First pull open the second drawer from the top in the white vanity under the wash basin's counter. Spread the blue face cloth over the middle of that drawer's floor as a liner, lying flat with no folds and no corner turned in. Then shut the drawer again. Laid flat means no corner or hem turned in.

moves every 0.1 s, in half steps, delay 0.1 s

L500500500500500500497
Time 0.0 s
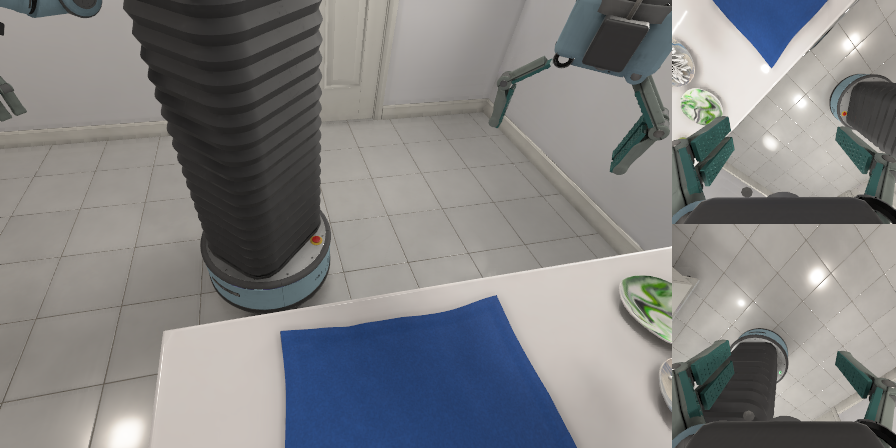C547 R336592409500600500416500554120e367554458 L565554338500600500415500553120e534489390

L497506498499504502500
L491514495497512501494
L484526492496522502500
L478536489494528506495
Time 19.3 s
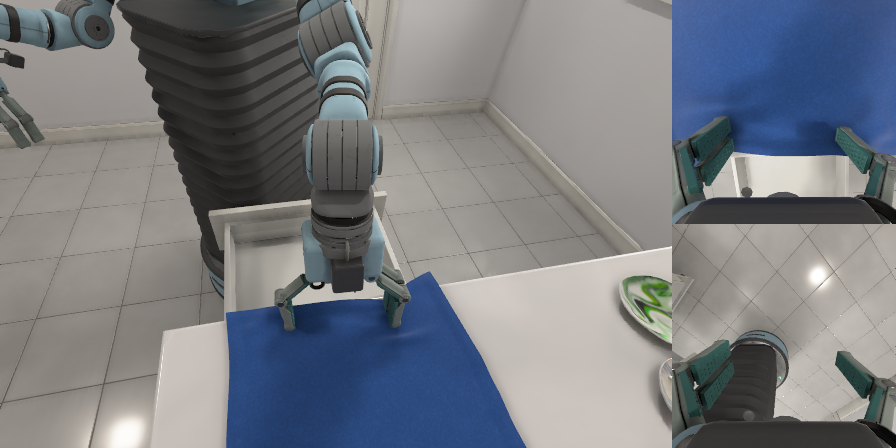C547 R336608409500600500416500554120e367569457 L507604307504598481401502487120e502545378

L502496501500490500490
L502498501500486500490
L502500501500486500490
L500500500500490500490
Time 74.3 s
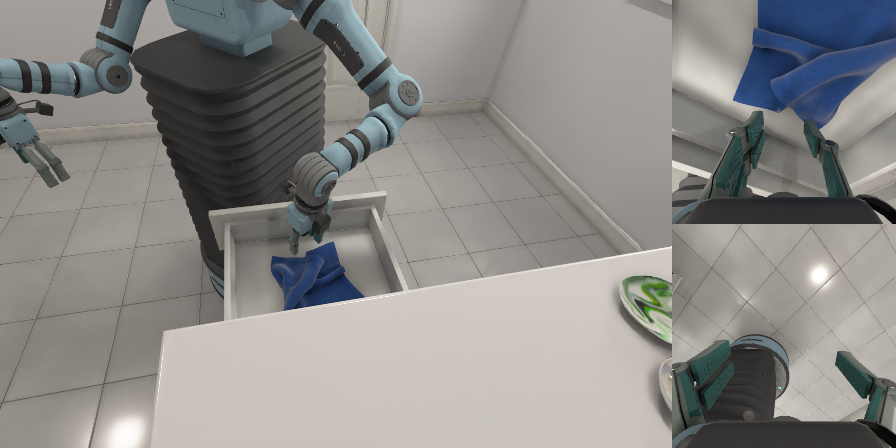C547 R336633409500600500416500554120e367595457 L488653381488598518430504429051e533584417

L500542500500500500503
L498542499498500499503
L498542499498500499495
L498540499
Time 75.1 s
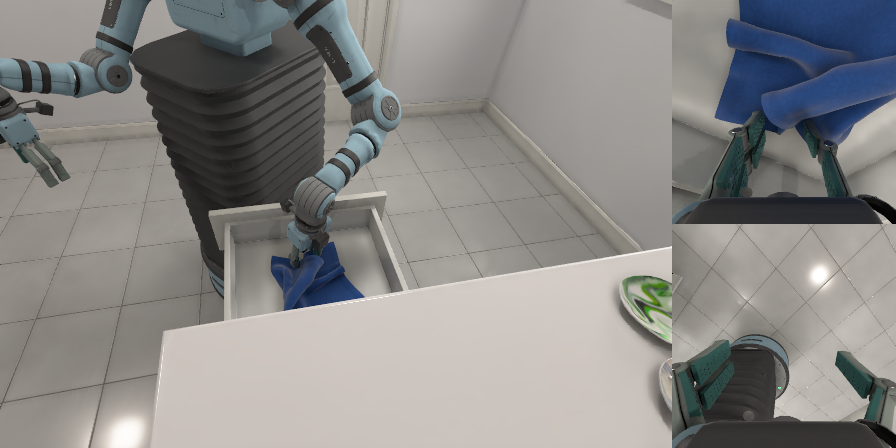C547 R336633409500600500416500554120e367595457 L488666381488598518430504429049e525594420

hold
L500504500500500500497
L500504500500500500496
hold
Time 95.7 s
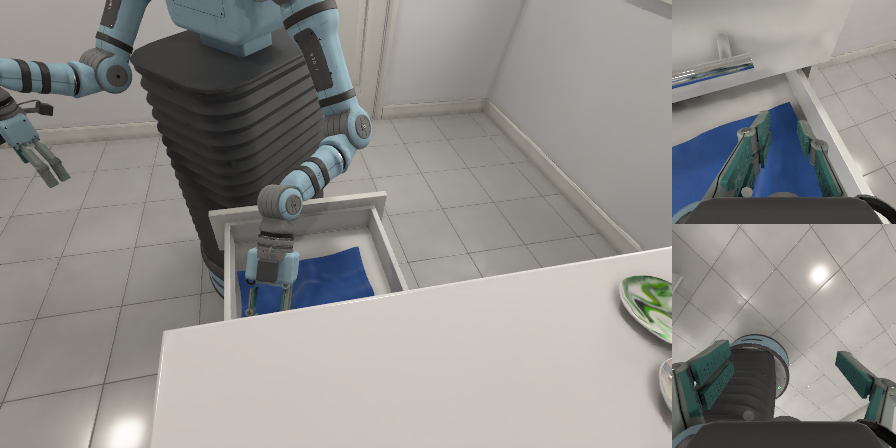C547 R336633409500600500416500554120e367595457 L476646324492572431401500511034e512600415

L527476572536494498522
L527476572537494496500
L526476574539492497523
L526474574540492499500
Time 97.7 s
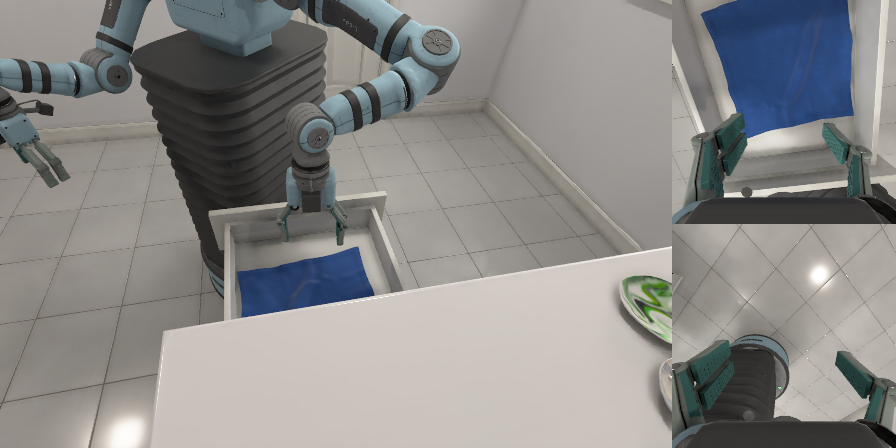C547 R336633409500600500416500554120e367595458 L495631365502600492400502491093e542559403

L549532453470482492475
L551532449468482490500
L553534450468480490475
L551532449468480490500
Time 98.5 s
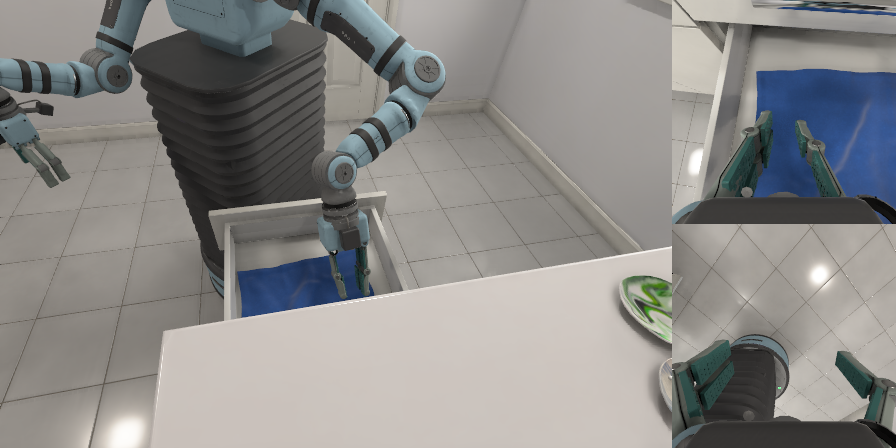C547 R336633409500600500416500554120e367595458 L516645345521588457407504464028e540574413

L548534452472486493488
L543536451478488494500
L538538453486492496493
L531542456490496497500
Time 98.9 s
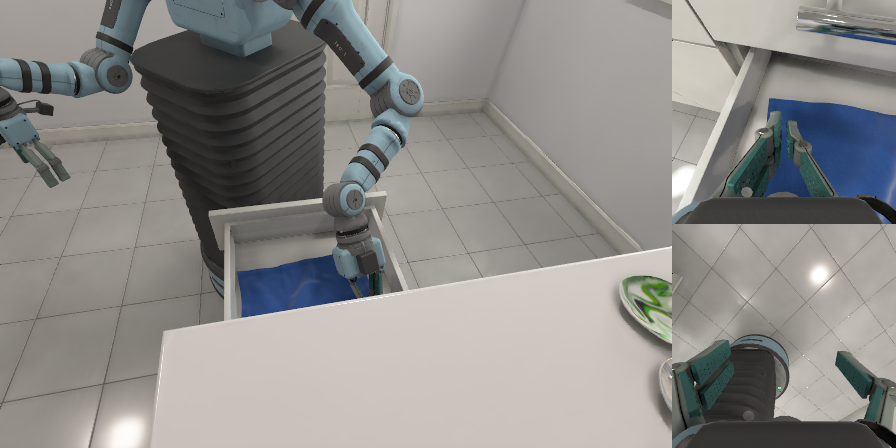C547 R336633409500600500416500554120e367595458 L526653334530577444411501454006e532585416

L524542460
L515538471
L509530482
L503520490
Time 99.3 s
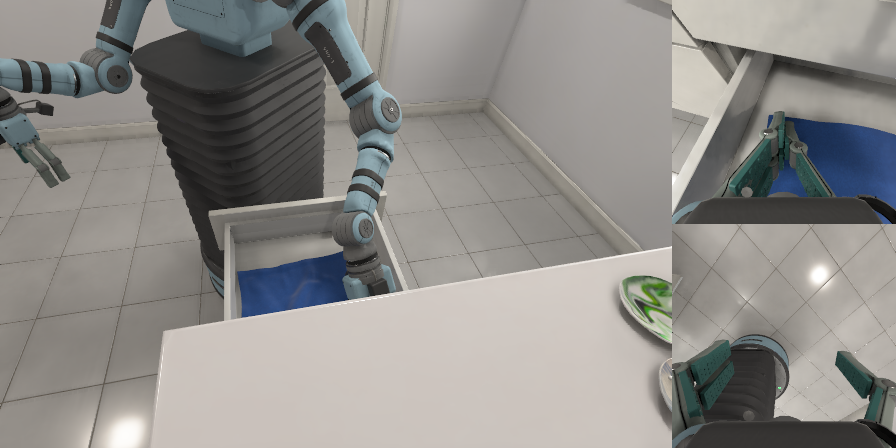C547 R336633409500600500416500554120e367595458 L532662326532575442412500452000e523592412

L500512496
L500506500500500500500
L500506500
hold
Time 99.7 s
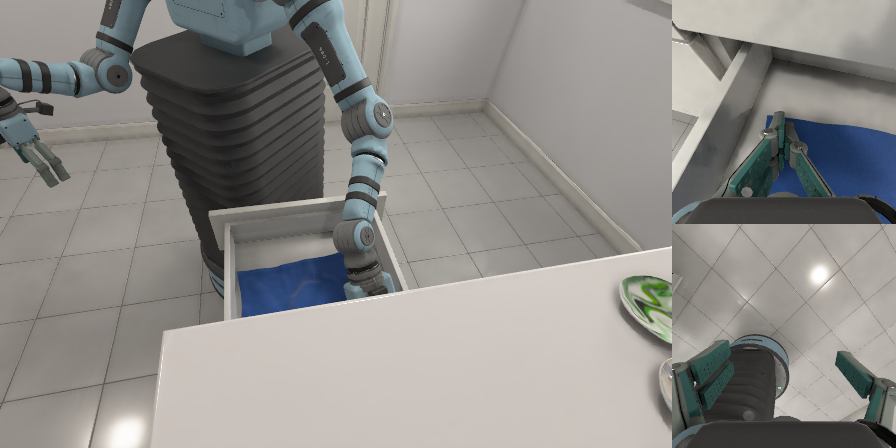C547 R336633410500600500416500554120e367595458 L532665324532575442412501452000e519593410

hold
L506506494498500499500
L511506486497498498500
L518506478494496499500
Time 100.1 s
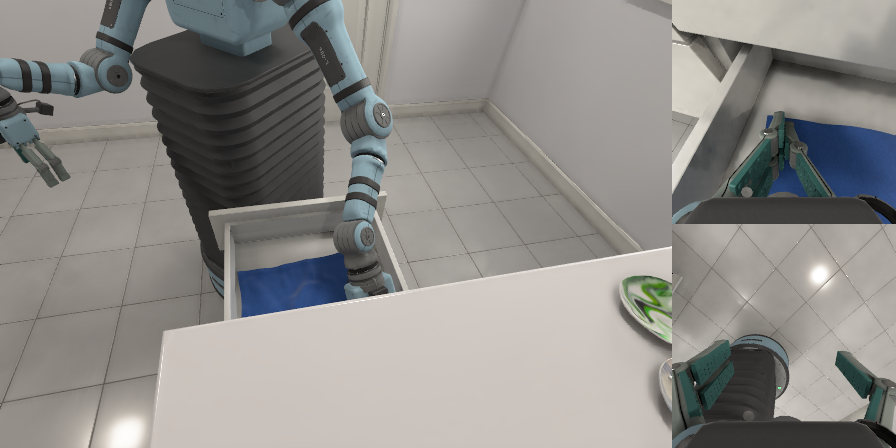C547 R336633410500600500416500554120e367595458 L533665324533574441412501452000e519593410

L523506474492496498500
L521506477493496496500
L516504484
L509498493498498499500
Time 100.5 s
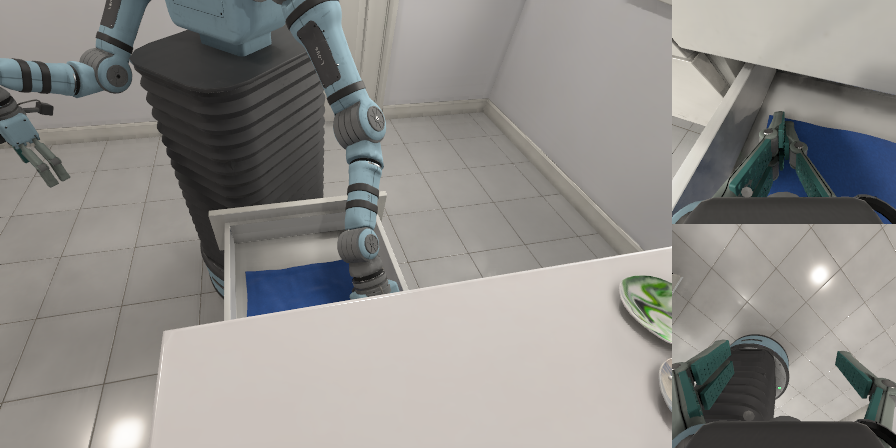C547 R336633410500600500416500554120e367595458 L537665319536571439413500450000e516593406

L501488503498498499500
L494472515
L485456526501498498514
L474446540501498498508
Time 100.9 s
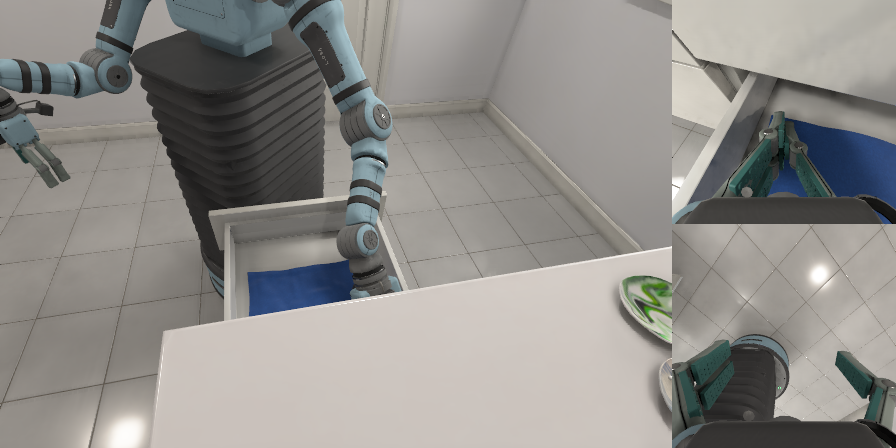C547 R336633409500600500416500554120e367595457 L536661321537570439414501449000e519593408

L466442549501500498513
L458446559506502501500
L455454564512504503517
L457462565520506502500
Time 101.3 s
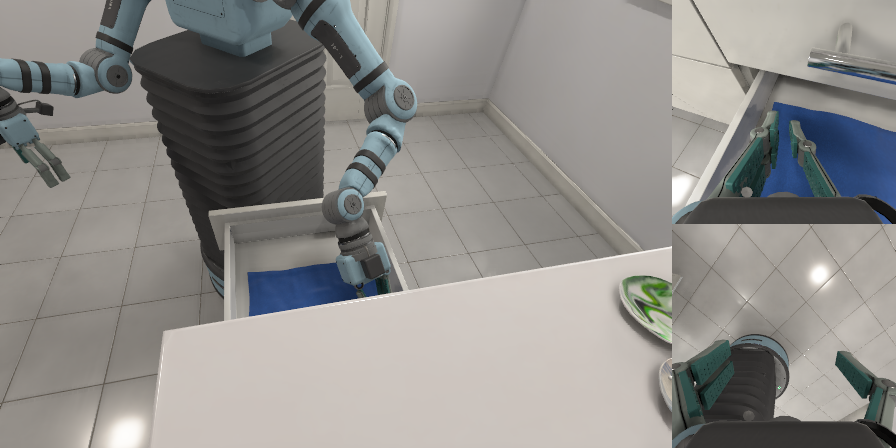C547 R336633409500600500416500554120e367595457 L528649332537572441414502449016e531587416

L458466566526510504513
L461472565534512506500
L463474566538514506515
L463474566540514503500
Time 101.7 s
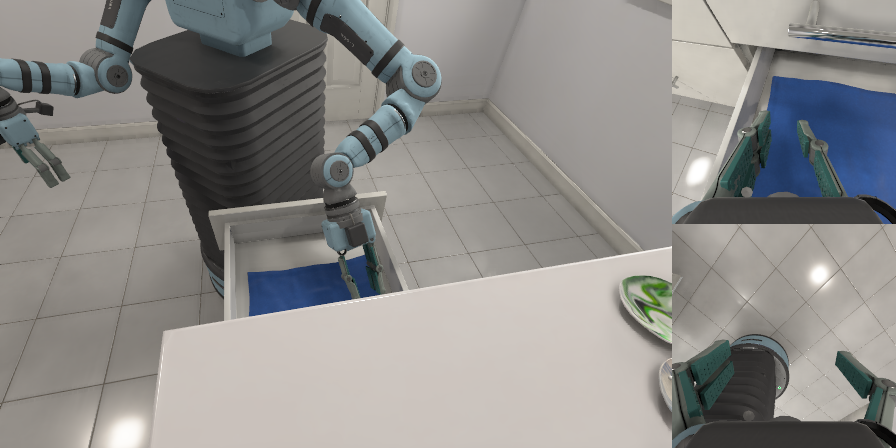C547 R336633409500600500416500554120e367595457 L520642346531582452410508457036e540575416

L465474567540514503515
L465474567541514501500
L465474567541516501515
L465474567541516501500
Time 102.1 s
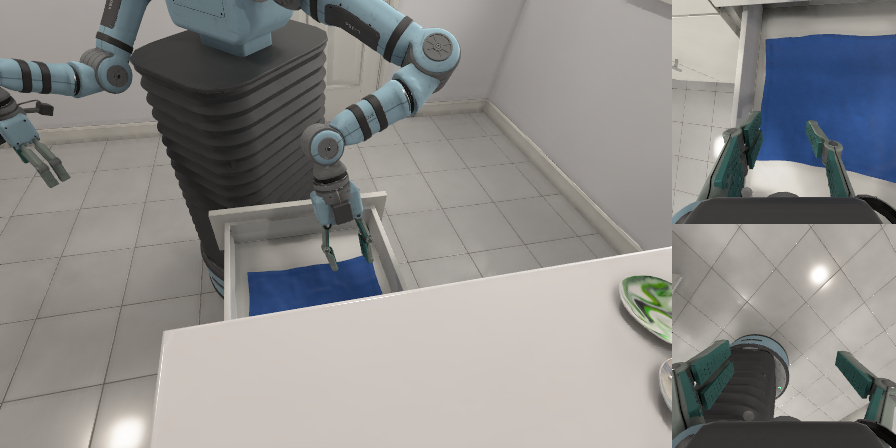C547 R336633409500600500416500554120e367595457 L512636360526593473406517470059e543561408

L465474567541516501512
L469476560536516503500
L474478552528514503504
L482484538521510503500
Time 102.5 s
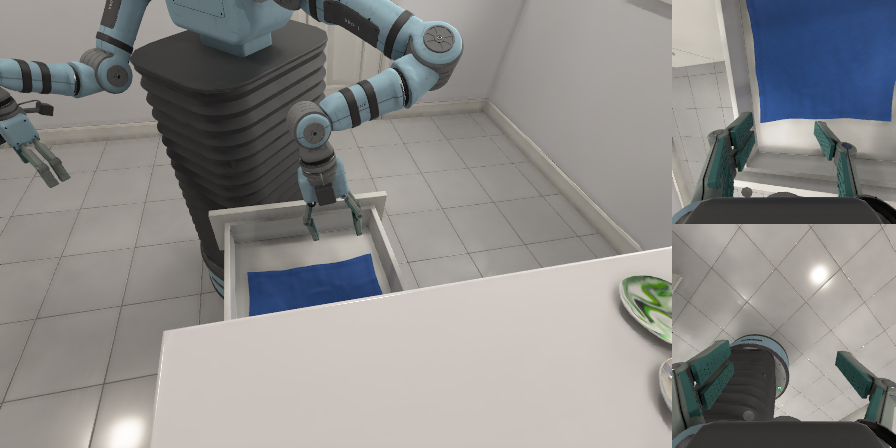C547 R336633409500600500416500554120e367595457 L505631374523597494403522486079e543558405

L489490526517506503500
L495496513
hold
L499500502
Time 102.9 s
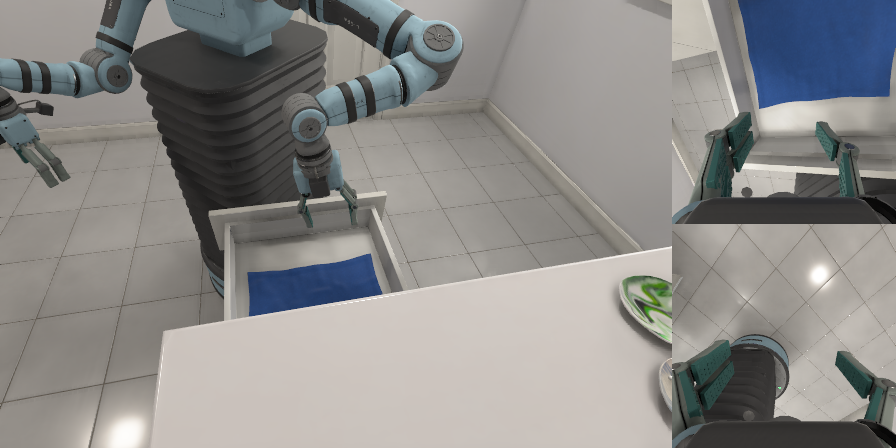C547 R336633409500600500416500554120e367595458 L503629378521598502403521492080e542557404

hold
L499498502
R500490500e500490500 L500490500e500492500
R500474500e500474500 L500474500e499478502
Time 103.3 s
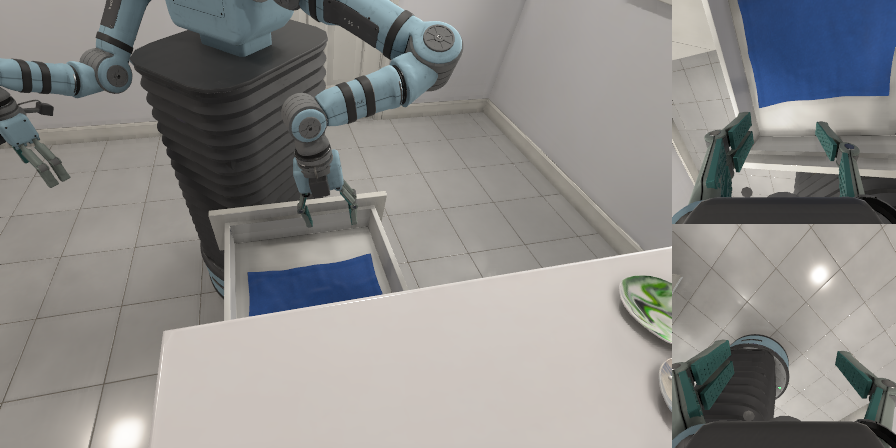C547 R336633409500600500416500554120e367595458 L503629378521598502403521492080e542557404

R500460500e500460500 L500460500e500460500
R500450500e498454499 L502448501e501434491
R500446500e498454499 L502446501e500426488
R500452500e500456500 L500452500e500440493
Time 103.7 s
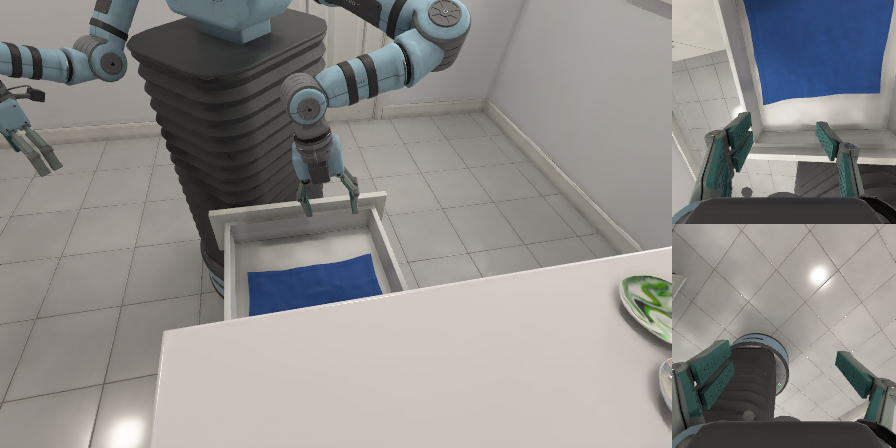C547 R336624409500600500416500554120e367588457 L503619378521598502403521492080e542548403

R502458501e500458500 L500458500e501456498
R502464501e501458503 L500462500e500474507
R499476502e502464504 L502474501e500498516
Le500508512
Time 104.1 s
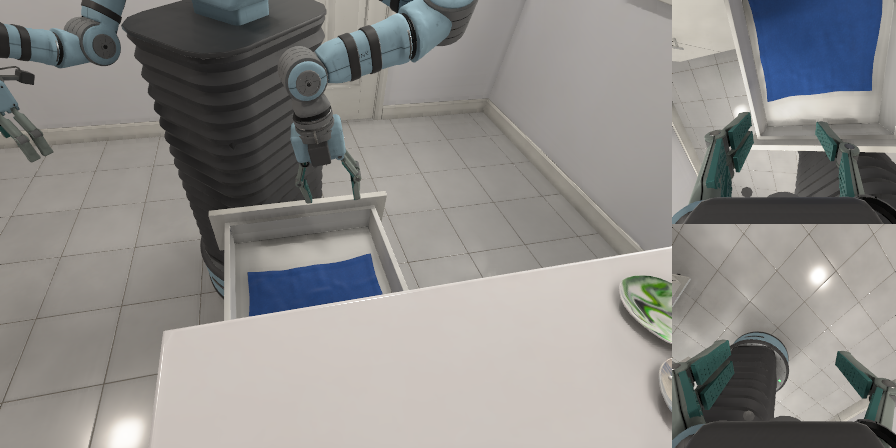C547 R336615409500600500416500554120e367578457 L503611378521598502403521492080e542538402

R500498500
hold
L498498499
hold
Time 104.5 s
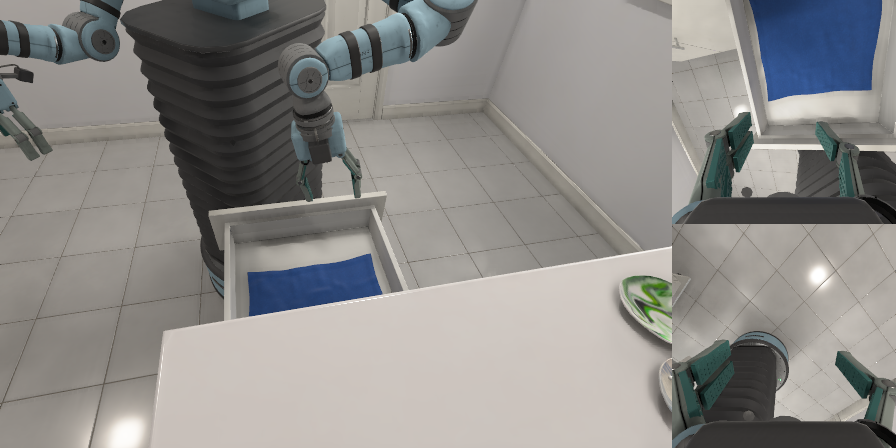C547 R336615409500600500416500554120e367576458 L503611378521598502403521492080e542539404

L496502507500500500490
L488512523500500504500
L478526545499500509471
L469538568498500511500
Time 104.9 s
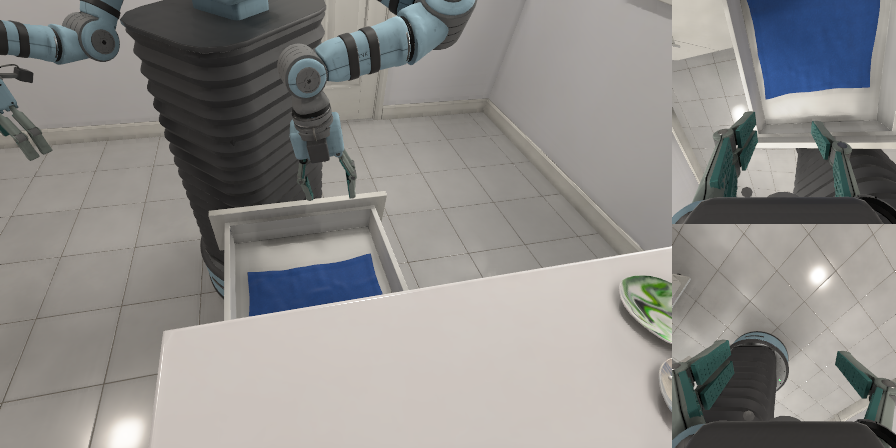C547 R336615409500600500416500554120e367576458 L501612381519598502402519492068e542541405

L461546581499500513466
L458548587498500515500
L457550588500500516468
L457548588501500514500
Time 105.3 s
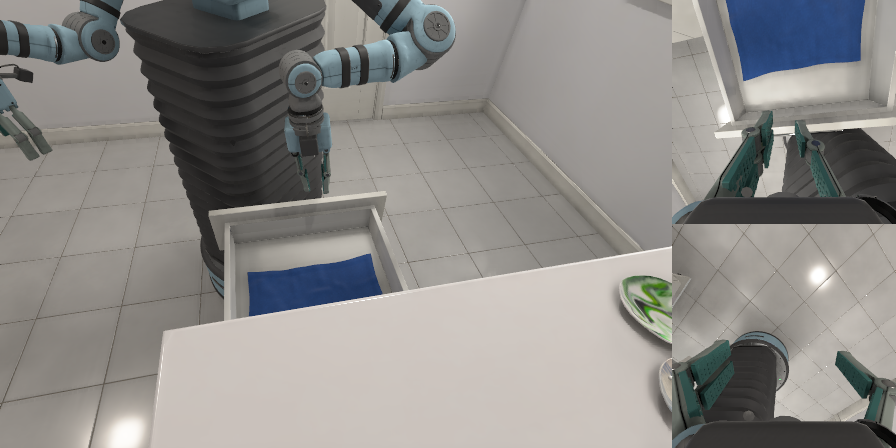C547 R336615409500600500416500554120e367576458 L493622398510600500401510492026e542556421

L459552585499500513480
L467554576495500509500
L477558563491500507500
L486562547491500504500
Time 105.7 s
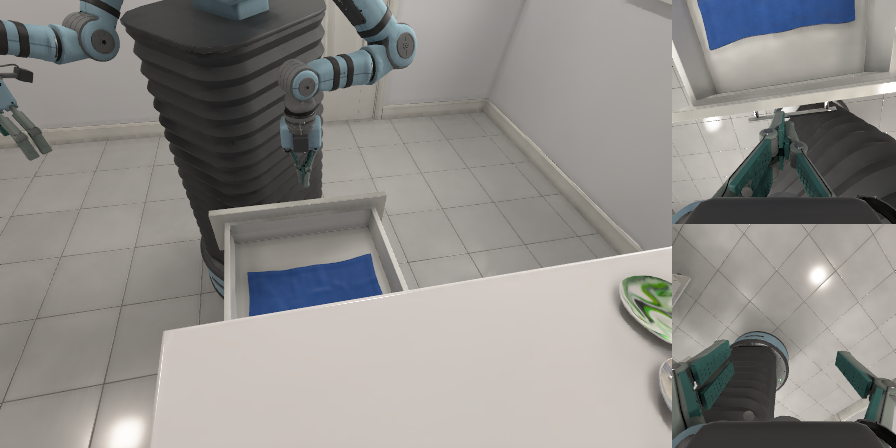C547 R336615409500600500416500554120e367576458 L485634415501600498400501492000e532571450

L492562530493500500500
L496562514496500500500
L500556504
L500544500
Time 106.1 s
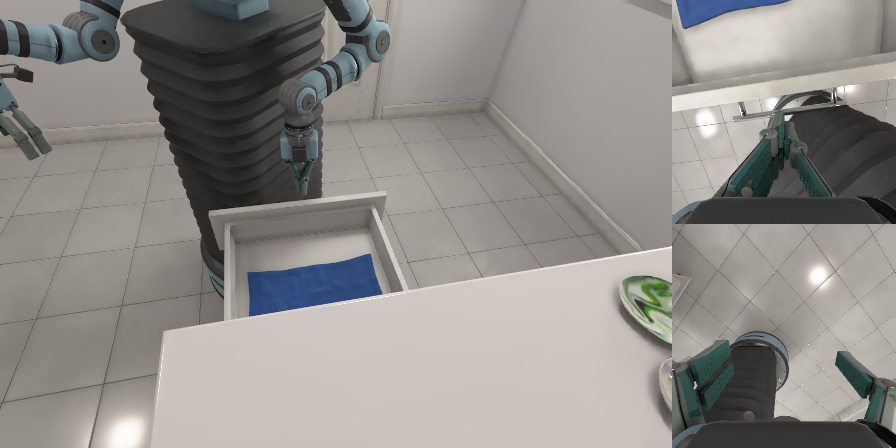C547 R336615409500600500416500554120e367576458 L484647420501600493400501492000e521574468

L501528498
L501512498
L500502500
hold
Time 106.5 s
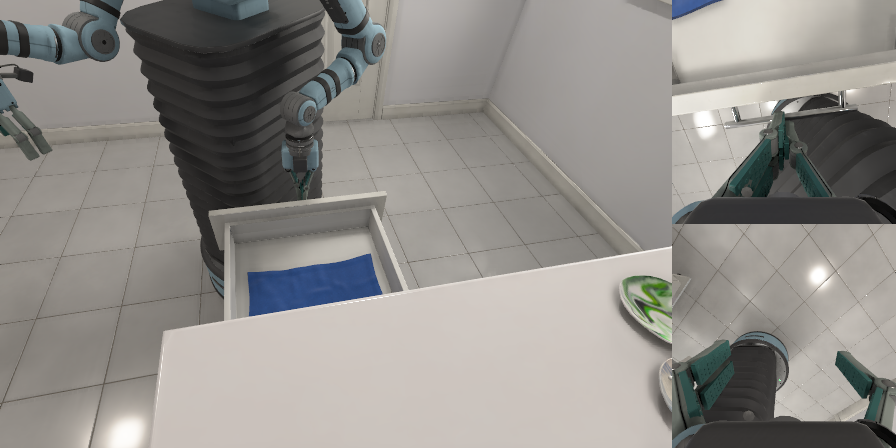C547 R336615409500600500416500554120e367576458 L484653420501600493400500492000e518576469

hold
L503500488
L505500475
L508500463
L511498455498500499500
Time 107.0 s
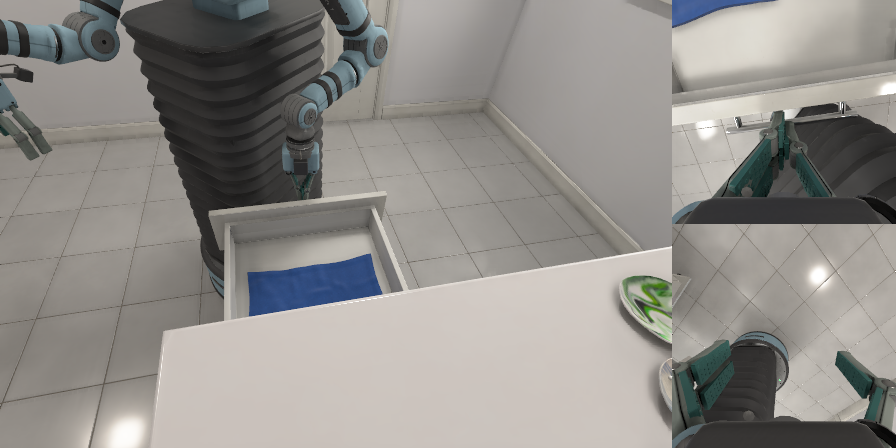C547 R336615409500600500416500554120e367576458 L485653417501600493400500492000e520576466

L512498444494498499500
L516498430487496499500
L520498416479494499500
L521498410476492497500
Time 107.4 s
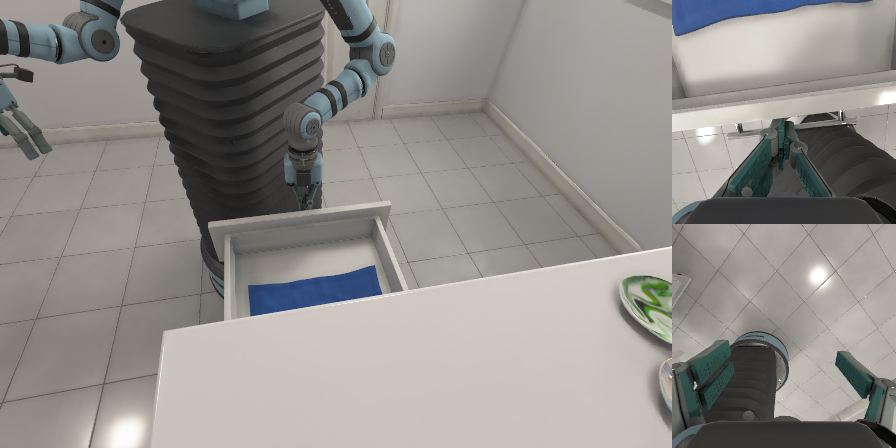C547 R336615409500600500416500554120e367576458 L487653405501599488401500490000e523577456

L520498407474492496500
L519498409474492496500
L518498411475492495500
L521498410475492495500
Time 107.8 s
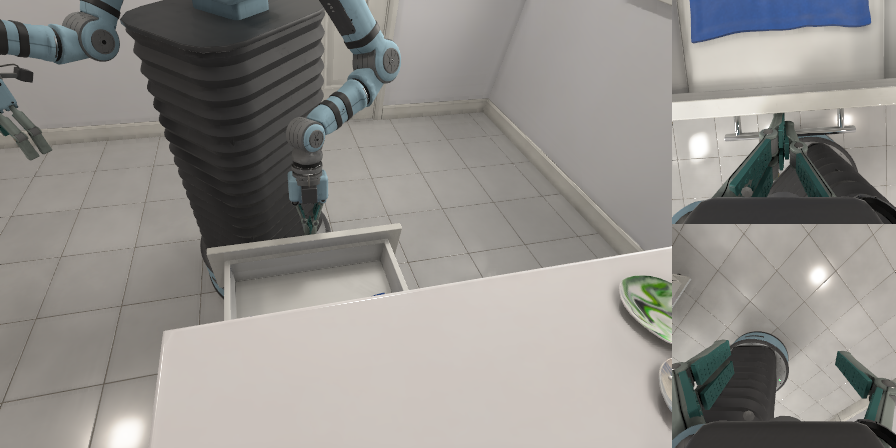C547 R336615409500600500416500554120e367576458 L492653385505596471401500484000e525578447

L520498412475492495500
L521498410475492495500
L519498409475494495500
L518500411477494496500
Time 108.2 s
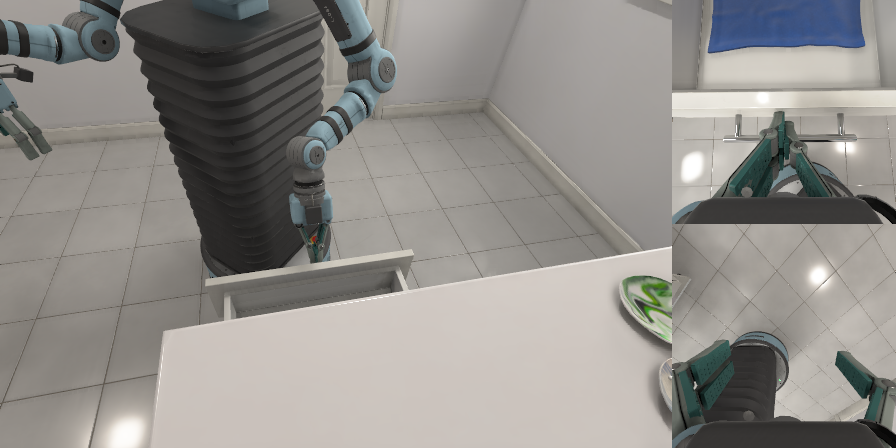C547 R336615409500600500416500554120e367576458 L496653366510589456402500478000e522580439

L518500411477492496500
L521498410476492493500
L520498412476492493500
L517498412476492493500
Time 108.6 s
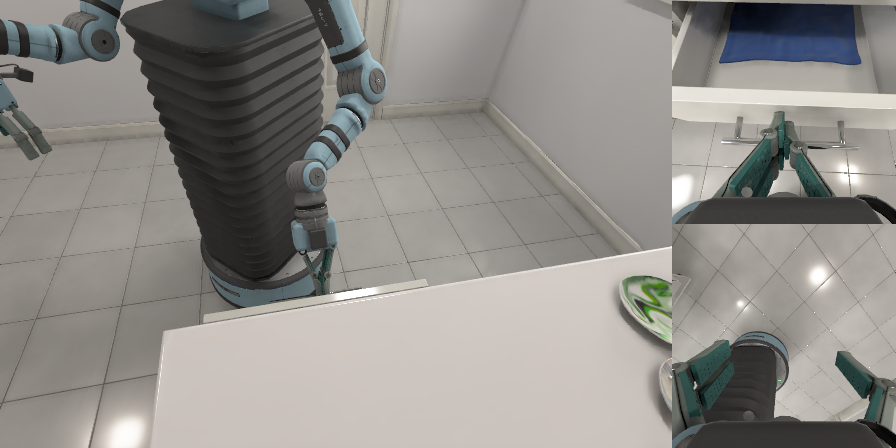C547 R336615409500600500416500554120e367576458 L500653347517580442404500473000e516583430

L517498412478492494500
L518498411479492492500
L519500418481492493500
L514500429484494492500
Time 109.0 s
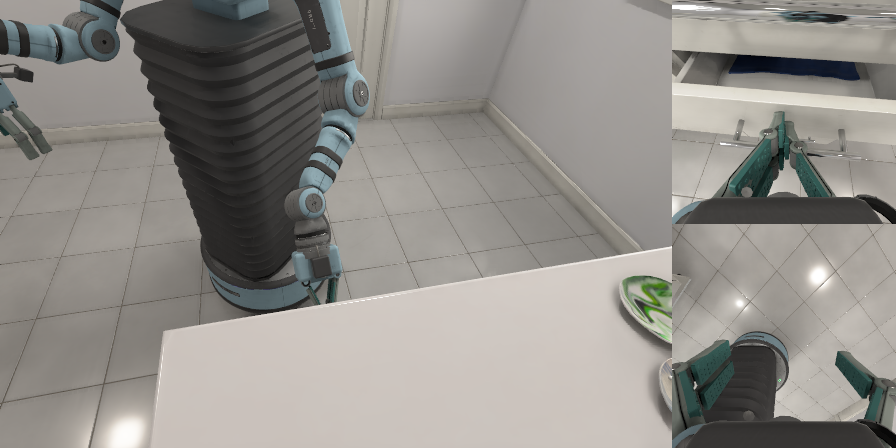C547 R336615409500600500416500554120e367576458 L504653328524569431406500467000e507585419

L510500448490496497500
L507498457
L507498469
L505500475
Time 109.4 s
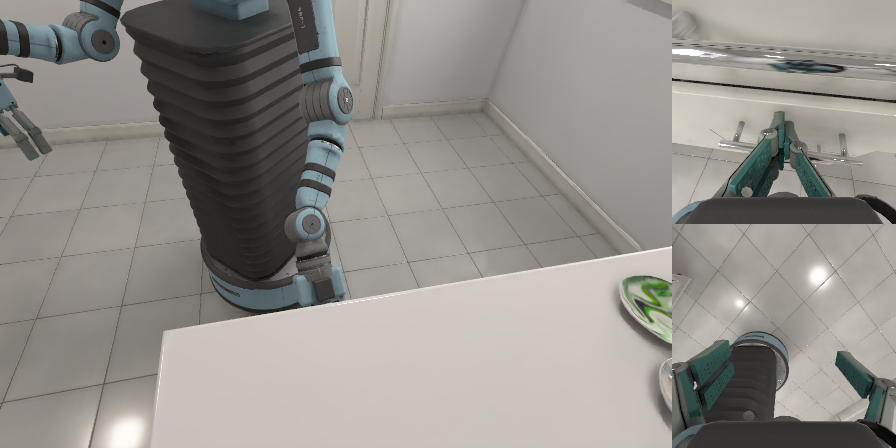C547 R336615409500600500416500554120e367576458 L507653317527564428406500465000e499583408

L503500483
L501500491
hold
hold
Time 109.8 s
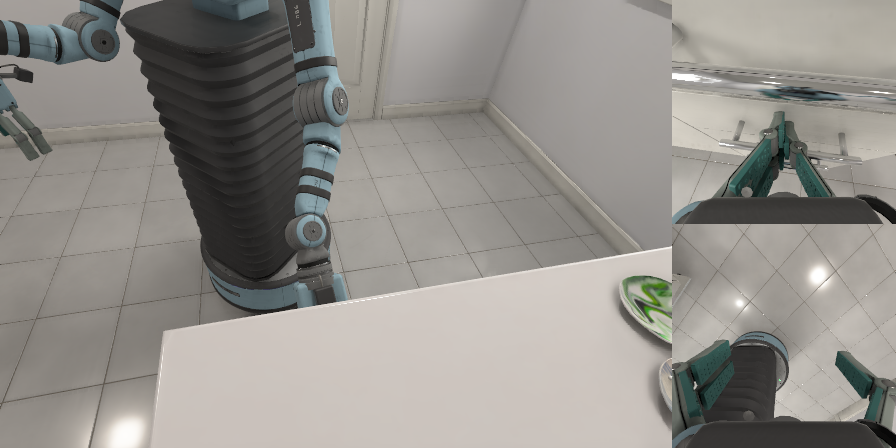C547 R336615409500600500416500554120e367576458 L507653313527564428406500465000e496581403

L500500500
hold
hold
L499498509500500500514
L497494521500500500516
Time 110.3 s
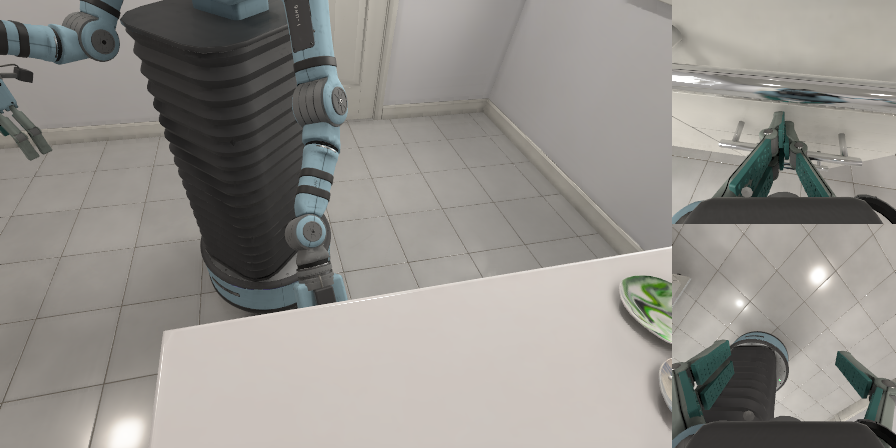C547 R336615409500600500416500554120e367576458 L507653313527564428406500465000e496581403

L492488537
L489484554502500501532
L486478571506502501500
L482472580510504503540
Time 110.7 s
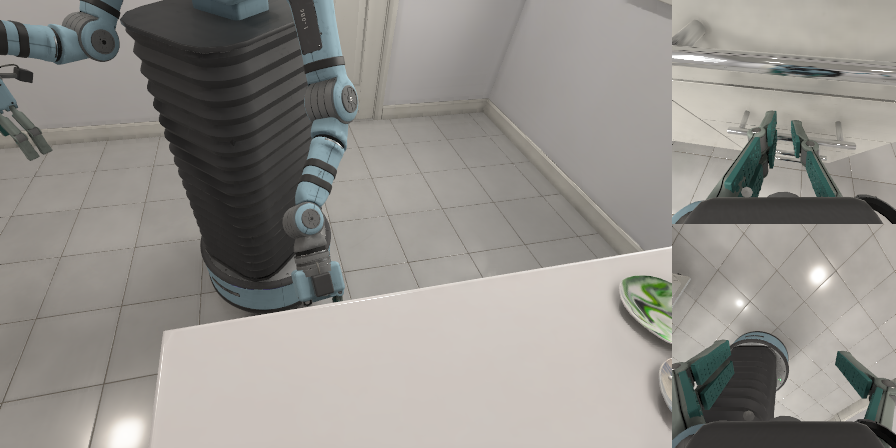C547 R336615409500600500416500554120e367576457 L506651321527565429406500465024e502584413

L480468584513506505540
L481464586518506506540
L483466579518506506529
L483472567516506505528
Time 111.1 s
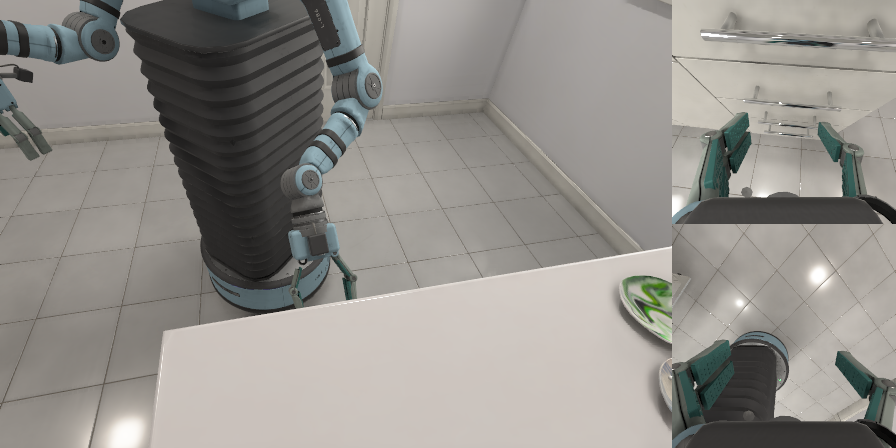C547 R336615409500600500416500554120e367576457 L502644339523572434405500468092e515583426

L487480548513506505500
L493486531510504503500
L495494516
hold
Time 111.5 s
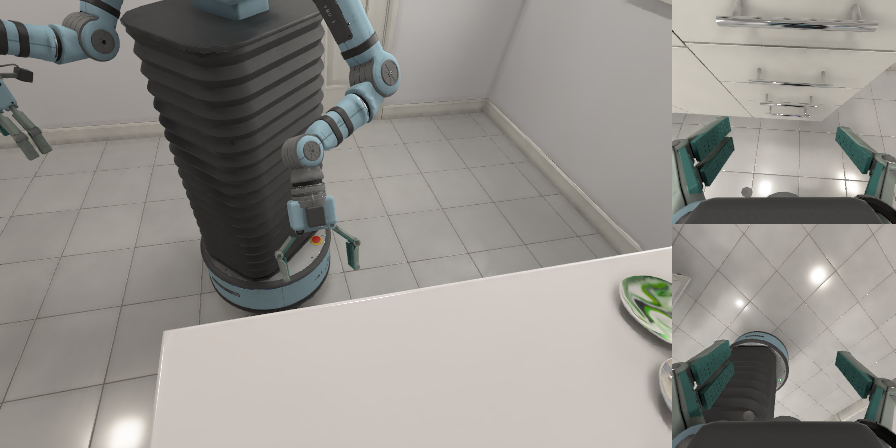C547 R336615409500600500416500554120e367576458 L499639350518578440404500471120e523579431

L500500500
hold
hold
hold
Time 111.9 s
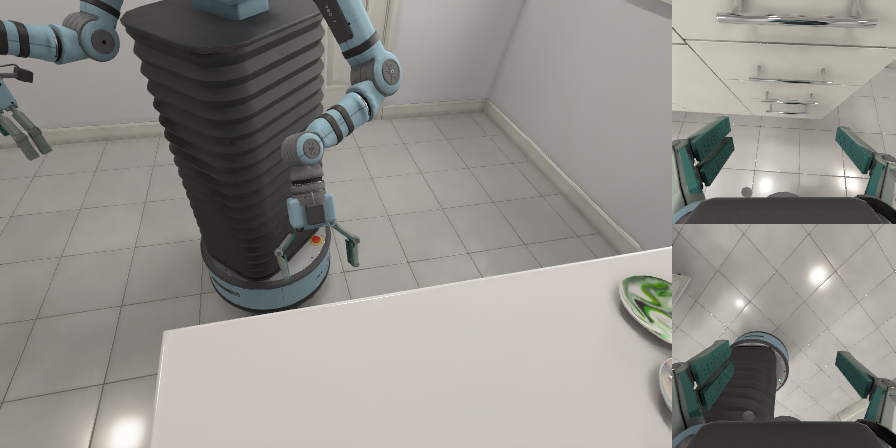C547 R336615409500600500416500554120e367576458 L499639350518579441404500472120e523579431

hold
hold
hold
hold
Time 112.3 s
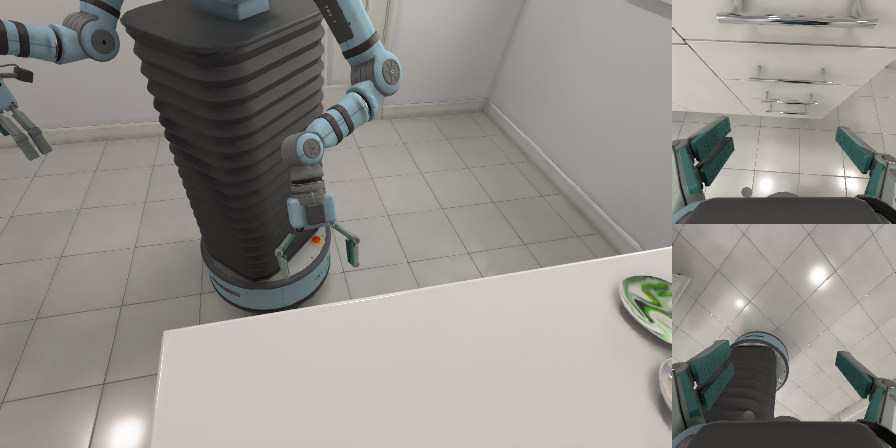C547 R336615409500600500416500554120e367576458 L499639350518579441404500472120e523579431

done
